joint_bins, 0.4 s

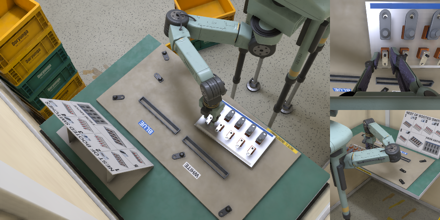R joints 61 98 -74 128 -74 97 -113, 588 27 55, 0 0 -100, -2 100 0, 29. Torso joints 617. Base. Camera 1084 375 1376, -27 -35 -90, -68 73 -8

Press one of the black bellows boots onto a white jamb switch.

134 139 138 118 142 132 122 62 128 128 128 128
